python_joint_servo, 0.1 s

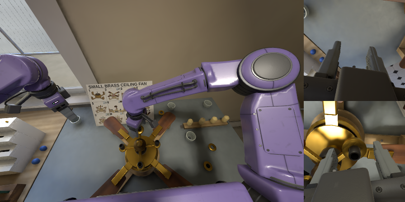R joints 127 10 65 108 -36 -76 44, 372 36 201, 0 0 -100, 87 -49 0, 67. L joints 135 76 66 117 -25 -129 43, 412 329 309, 0 0 -100, -70 -71 0, 49. Torso joints 758. Base. Camera 129 -6 672, 66 -6 -75, -9 -100 0
right.servo_j([2.217, 0.168, 1.128, 1.893, -0.631, -1.333, 0.760])
right.gripper.move(0.067)
left.servo_j([2.361, 1.318, 1.148, 2.040, -0.440, -2.252, 0.752])
left.gripper.move(0.049)
torso.move(0.758)
base.move(0.000, 0.000, 0.000)

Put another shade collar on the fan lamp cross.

right.servo_j([2.276, 0.241, 1.142, 1.913, -0.557, -1.400, 0.730])
left.servo_j([2.362, 1.316, 1.148, 2.040, -0.439, -2.252, 0.753])
